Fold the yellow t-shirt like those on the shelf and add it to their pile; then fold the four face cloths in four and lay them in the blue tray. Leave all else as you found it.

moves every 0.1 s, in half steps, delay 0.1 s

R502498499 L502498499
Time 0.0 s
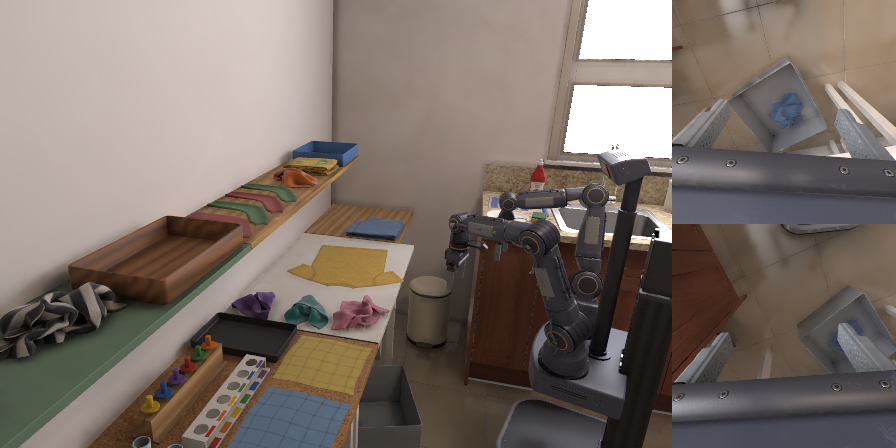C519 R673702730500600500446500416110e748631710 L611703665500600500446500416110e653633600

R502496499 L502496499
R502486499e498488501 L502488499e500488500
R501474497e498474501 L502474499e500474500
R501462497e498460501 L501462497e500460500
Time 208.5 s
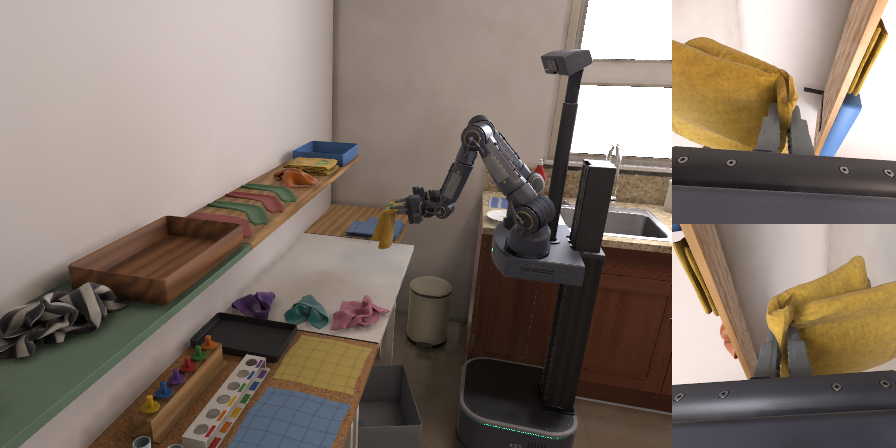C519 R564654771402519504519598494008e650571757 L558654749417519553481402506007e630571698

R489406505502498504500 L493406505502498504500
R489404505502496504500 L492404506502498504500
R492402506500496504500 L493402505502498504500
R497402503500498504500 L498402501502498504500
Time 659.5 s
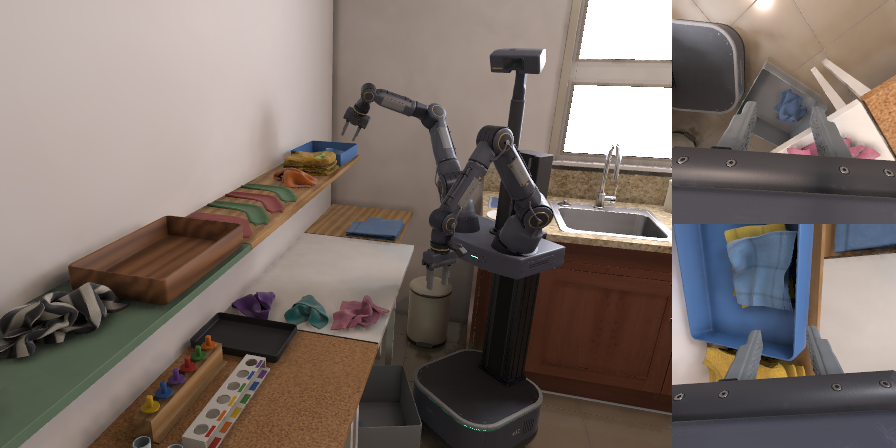C519 R511597825467589532590539483045e602571810 L585688627500600500415500448055e628569652

R449522539507504480497
R447524540507504480500
R448526542507504480500
R458522533506504482500
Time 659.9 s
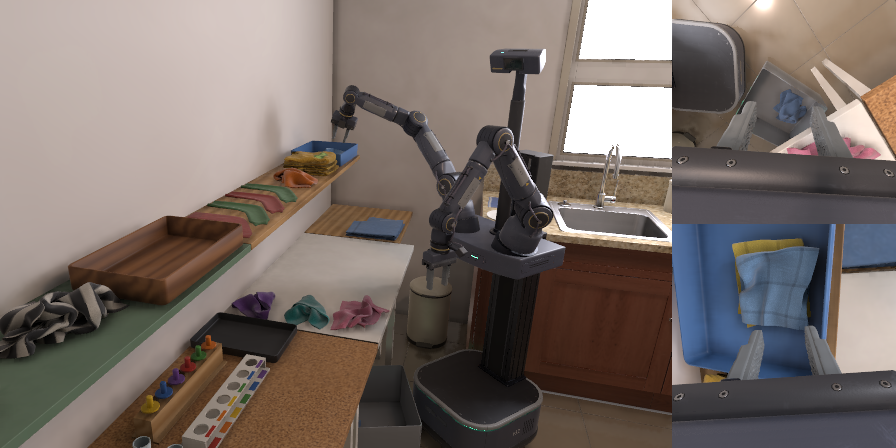C519 R498603835483591537595525481042e580582807 L585688627500600500415500448055e628569652

R478510516
hold
hold
R504498498500500500500
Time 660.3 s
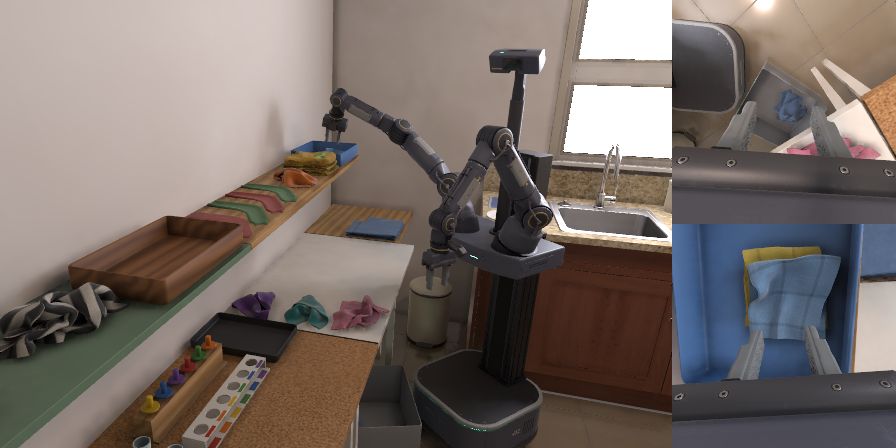C519 R496604837487592538596521480042e572585804 L585688627500600500415500448055e628569652

hold
hold
hold
hold
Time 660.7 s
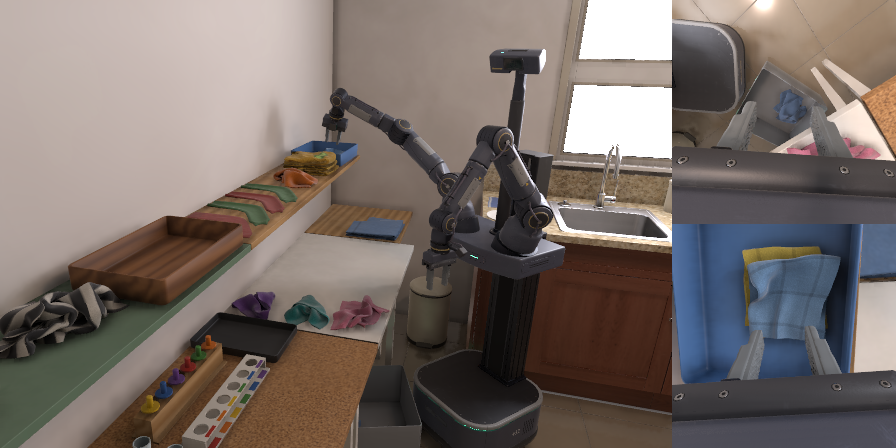C519 R495605837488592538596521480042e572585803 L585688627500600500415500448055e628569652

hold
R507498497
hold
hold
hold
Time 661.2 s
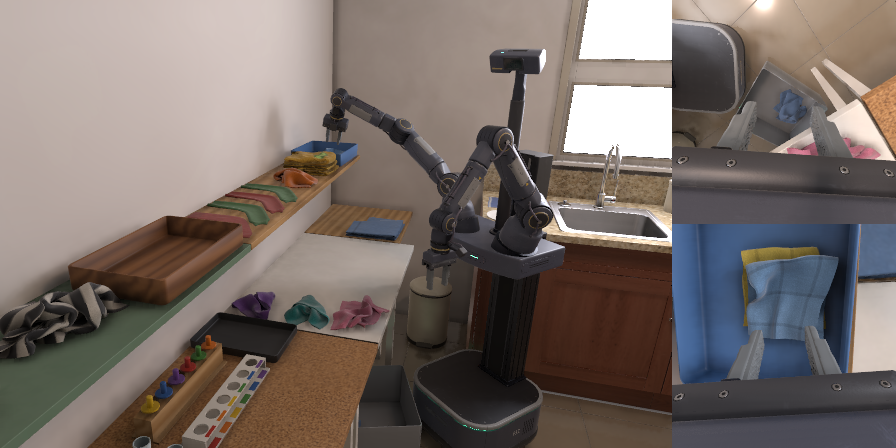C519 R496605837488592538596521480042e573585804 L585688627500600500415500448055e628569652

R504524505501504491500
R504552514501508482500
R501570517501508476500
R502568514501508478500
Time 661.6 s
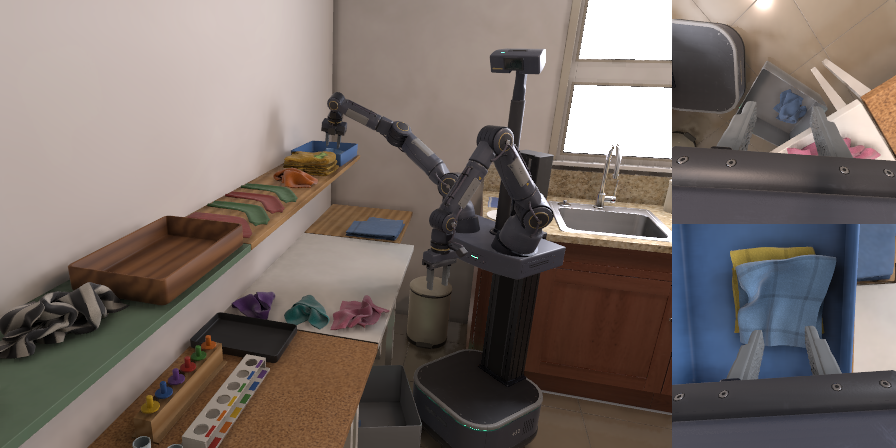C519 R496614839499592538597511477042e567590802 L585688627500600500415500448055e628569652

R503552507501506487500
R506538504
R504522500
R504512500
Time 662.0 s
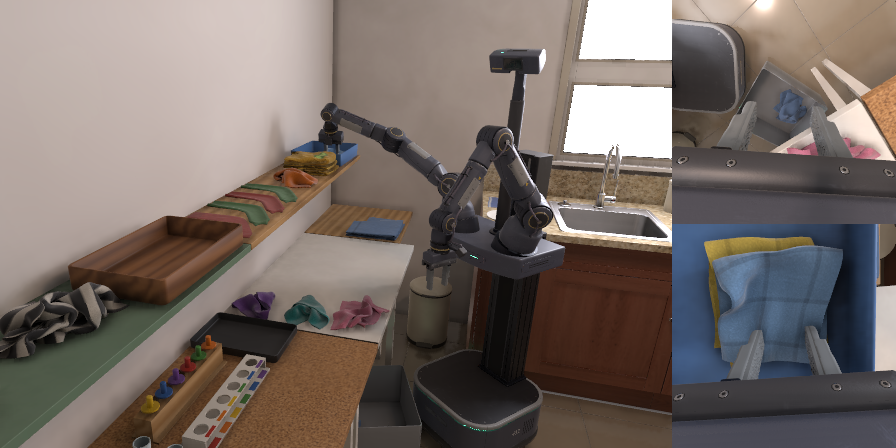C519 R496622840506592539596505474042e565594804 L585688627500600500415500448055e628569652

R504506498
R504504498
hold
hold
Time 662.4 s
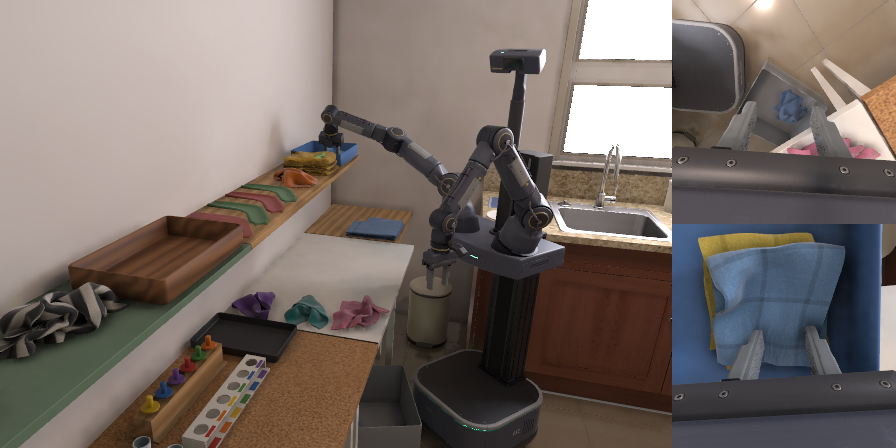C519 R496624840506592539596505474042e566594805 L585688627500600500415500448055e628569652

R502500499
R502502499
hold
hold
R504500498500500500500
hold
hold
R502502499
R502504499
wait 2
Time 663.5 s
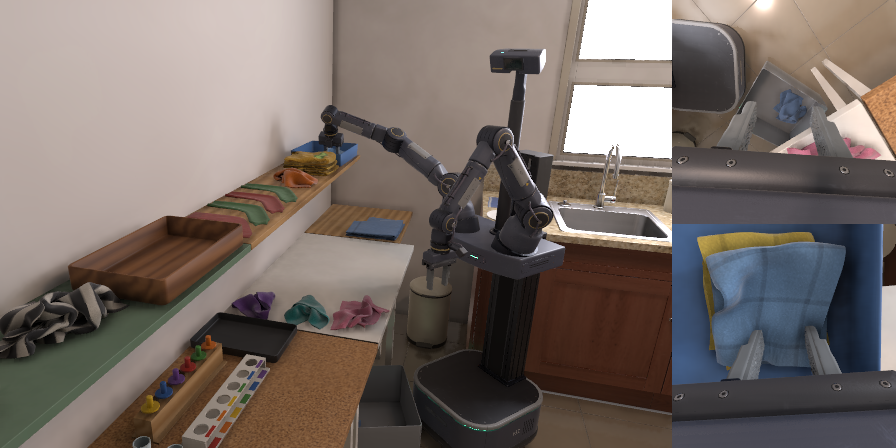C519 R496624840506592539596505474042e565595804 L585688627500600500415500448055e628569652

R502504499500500500495
hold
hold
R502502499
R502502499499500503496
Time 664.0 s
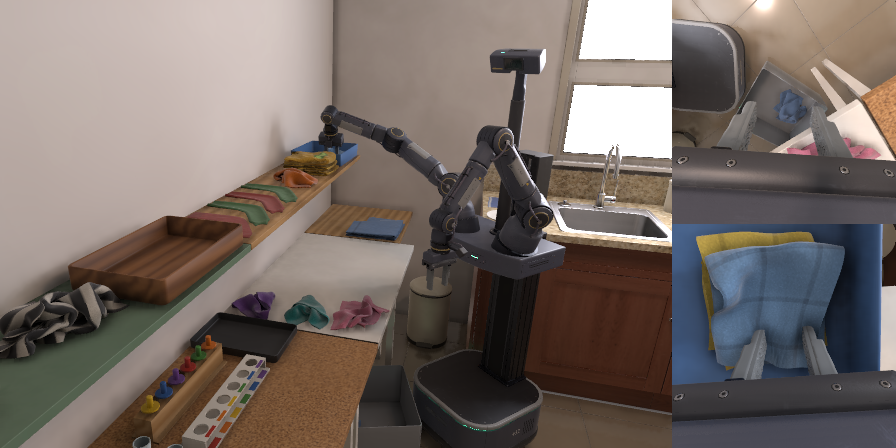C519 R496624840506592539596504474037e565595804 L585688627500600500415500448055e628569652

hold
hold
hold
R502502499500500500496
